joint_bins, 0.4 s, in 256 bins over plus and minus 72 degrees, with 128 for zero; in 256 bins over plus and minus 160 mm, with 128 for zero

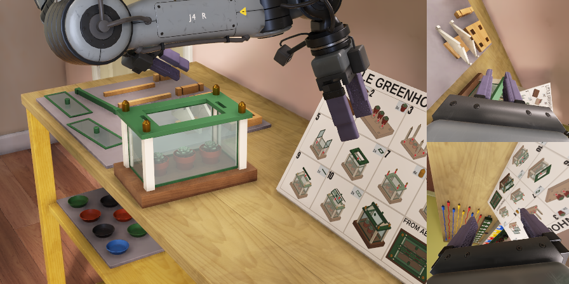R joints -13 20 -15 113 22 -81 34, 406 -304 262, 32 -22 -92, 56 83 0, 94. L joints -40 25 -50 104 59 -5 -103, 194 192 198, 83 12 -55, 54 -45 71, 26. Torso joints 726. Base. Camera -17 -1251 688, 18 89 -42, 98 -20 0

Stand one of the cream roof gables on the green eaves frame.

128 128 128 128 128 128 128 255 130 131 149 141 111 74 152 71 128 128 128 128
